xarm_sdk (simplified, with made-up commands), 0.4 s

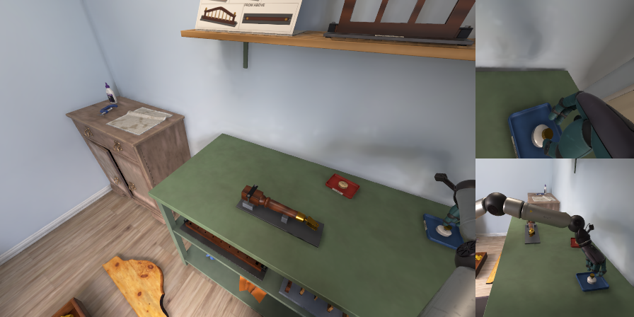R 771 -318 66, 0 0 -100, 60 -80 0, 32, tips 15 23 124, 24 70 125, 6 70 125, -10 40 66, -21 39 59. Base. Camera 18 195 706, 68 38 -63, 49 -87 0
arm.set_servo_cartesian([770.6, -318.0, 66.2, -179.9, -0.1, 37.0])
arm.set_gripper_position(283)
arm.move_thumb(15.1, 23.3, 124.1)
arm.move_index(23.6, 70.3, 125.4)
arm.move_middle(6.0, 70.2, 125.1)
arm.move_ring(-10.4, 40.0, 65.9)
arm.move_little(-21.0, 39.1, 59.5)
base.move(0.0, 0.0, 0.0)

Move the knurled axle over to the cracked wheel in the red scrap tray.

arm.set_servo_cartesian([770.1, -318.5, 47.8, -179.9, -0.2, 37.0])
arm.set_gripper_position(202)
arm.move_thumb(15.1, 27.3, 124.0)
arm.move_index(23.6, 65.3, 125.4)
arm.move_middle(6.0, 65.2, 125.1)
arm.move_ring(-10.6, 40.1, 65.9)
arm.move_little(-20.5, 39.1, 59.5)
base.move(-0.1, -0.1, 0.0)
